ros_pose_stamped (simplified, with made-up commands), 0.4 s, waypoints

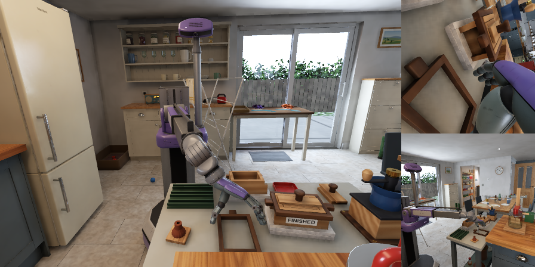R 896 209 45, 42 -5 -90, 11 99 0, 93, tips 15 -22 116, 21 116 111, 4 118 115, -12 119 112, -28 113 90. Base. Camera 1366 69 458, -96 8 -28, 9 100 -2
pose: {position: {x: 0.8959, y: 0.2089, z: 0.0446}, orientation: {x: 0.056, y: 0.974, z: -0.013, w: 0.218}}
gripper: {position: 0.0931}
thumb: {thumb_x: 0.0150, thumb_y: -0.0222, thumb_z: 0.1159}
index: {index_x: 0.0212, index_y: 0.1162, index_z: 0.1107}
middle: {middle_x: 0.0040, middle_y: 0.1175, middle_z: 0.1151}
ring: {ring_x: -0.0121, ring_y: 0.1186, ring_z: 0.1118}
little: {little_x: -0.0285, little_y: 0.1128, little_z: 0.0899}
base: {forward: 0.0000, left: 0.0000, turn_left: 0.000}

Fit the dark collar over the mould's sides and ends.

pose: {position: {x: 0.8966, y: 0.2093, z: 0.0378}, orientation: {x: 0.056, y: 0.974, z: -0.013, w: 0.219}}
thumb: {thumb_x: 0.0150, thumb_y: -0.0192, thumb_z: 0.1167}
index: {index_x: 0.0212, index_y: 0.1150, index_z: 0.1118}
middle: {middle_x: 0.0040, middle_y: 0.1147, middle_z: 0.1171}
ring: {ring_x: -0.0121, ring_y: 0.1167, ring_z: 0.1124}
little: {little_x: -0.0285, little_y: 0.1098, little_z: 0.0919}
base: {forward: 0.0000, left: -0.0001, turn_left: 0.000}
